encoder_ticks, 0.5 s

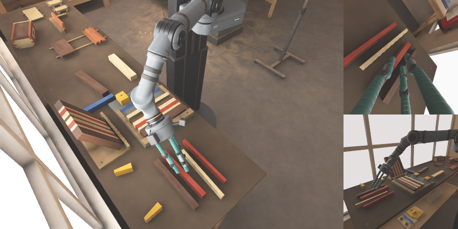R joints 43 19 82 56 -98 -57 164, 606 -482 70, 71 13 -69, 69 11 72, 35. Torso joints 925. Base. Camera 916 -710 863, -54 32 -78, 51 86 0
2536,2264,2983,2690,928,1404,3909,35,925,0,0,2048

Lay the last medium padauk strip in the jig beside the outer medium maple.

2558,2237,3041,2629,932,1402,3911,35,925,0,0,2048
